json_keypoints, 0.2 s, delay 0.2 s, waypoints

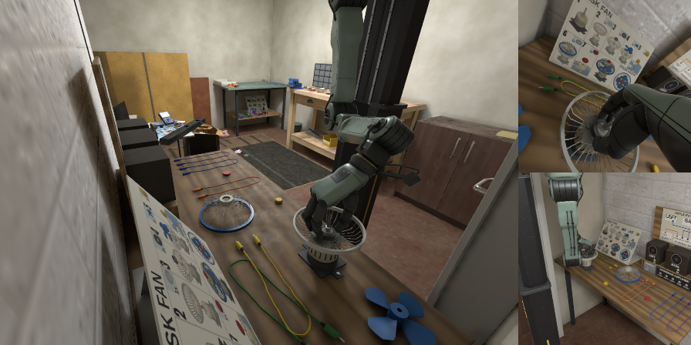R 340 455 911, 0 0 -100, 100 -9 0, 36, tips 20 28 148, 31 83 150, 8 84 150, -14 52 67. Camera 652 840 1301, -27 -85 -46, -96 29 3
{"arm": {"points": [340.6, 455.0, 1030.8, 312.4, 457.8, 910.9, 368.5, 453.0, 910.8], "thumb": [20.0, 28.0, 148.3], "index": [31.5, 82.9, 150.1], "middle": [8.2, 83.9, 150.0], "ring": [-13.6, 51.8, 67.1]}}

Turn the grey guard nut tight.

{"arm": {"points": [340.6, 454.2, 1031.2, 309.3, 458.6, 911.2, 371.4, 450.3, 911.1], "thumb": [20.0, 24.0, 148.5], "index": [31.5, 86.9, 150.3], "middle": [8.3, 88.0, 150.1], "ring": [-13.6, 51.8, 67.0]}}
